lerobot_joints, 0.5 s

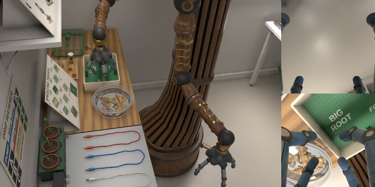R joints 37 52 -105 113 49 -93 -104, 486 -18 940, 0 -2 -100, -100 -7 0, 73, tips 0 -46 178, 46 0 178, 0 46 178, -46 0 178. L joints -17 -1 122 85 1 -86 -15, -43 680 715, 0 0 -100, 0 -100 0, 195, tips 0 110 179, 110 0 179, 0 -110 179, -110 0 179. Torso joints 539. Base. Camera 586 1460 2138, -17 -71 -69, -98 21 2
{"right_j1.pos": 36.8, "right_j2.pos": 52.2, "right_j3.pos": -105.4, "right_j4.pos": 112.6, "right_j5.pos": 49.2, "right_j6.pos": -93.3, "right_j7.pos": -103.6, "right_grip.pos": 37, "right_thumb_x.pos": 0.0, "right_thumb_y.pos": -46.0, "right_thumb_z.pos": 177.9, "right_index_x.pos": 45.5, "right_index_y.pos": 0.0, "right_index_z.pos": 177.9, "right_middle_x.pos": 0.0, "right_middle_y.pos": 46.3, "right_middle_z.pos": 177.6, "right_ring_x.pos": -45.7, "right_ring_y.pos": 0.1, "right_ring_z.pos": 177.8, "left_j1.pos": -17.1, "left_j2.pos": -1.1, "left_j3.pos": 121.9, "left_j4.pos": 85.2, "left_j5.pos": 0.9, "left_j6.pos": -85.6, "left_j7.pos": -14.9, "left_grip.pos": 100, "left_thumb_x.pos": 0.0, "left_thumb_y.pos": 109.7, "left_thumb_z.pos": 178.9, "left_index_x.pos": 109.8, "left_index_y.pos": 0.0, "left_index_z.pos": 178.8, "left_middle_x.pos": 0.0, "left_middle_y.pos": -109.8, "left_middle_z.pos": 178.8, "left_ring_x.pos": -109.8, "left_ring_y.pos": 0.0, "left_ring_z.pos": 178.8, "t1.pos": 539.1, "forward.pos": 0.0, "left.pos": 0.0, "turn_left.pos": 0.0}

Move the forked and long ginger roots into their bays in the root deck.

{"right_j1.pos": 17.8, "right_j2.pos": 50.7, "right_j3.pos": -97.3, "right_j4.pos": 101.2, "right_j5.pos": 50.9, "right_j6.pos": -92.4, "right_j7.pos": -104.2, "right_grip.pos": 39, "right_thumb_x.pos": 0.0, "right_thumb_y.pos": -47.6, "right_thumb_z.pos": 178.9, "right_index_x.pos": 47.8, "right_index_y.pos": 0.0, "right_index_z.pos": 178.8, "right_middle_x.pos": 0.0, "right_middle_y.pos": 48.3, "right_middle_z.pos": 178.8, "right_ring_x.pos": -48.1, "right_ring_y.pos": 0.1, "right_ring_z.pos": 178.7, "left_j1.pos": -17.0, "left_j2.pos": -1.0, "left_j3.pos": 121.9, "left_j4.pos": 85.2, "left_j5.pos": 0.9, "left_j6.pos": -85.7, "left_j7.pos": -15.0, "left_grip.pos": 100, "left_thumb_x.pos": 0.0, "left_thumb_y.pos": 109.7, "left_thumb_z.pos": 178.9, "left_index_x.pos": 109.8, "left_index_y.pos": 0.0, "left_index_z.pos": 178.8, "left_middle_x.pos": 0.0, "left_middle_y.pos": -109.8, "left_middle_z.pos": 178.8, "left_ring_x.pos": -109.8, "left_ring_y.pos": 0.0, "left_ring_z.pos": 178.8, "t1.pos": 539.1, "forward.pos": 0.0, "left.pos": -0.1, "turn_left.pos": 0.0}
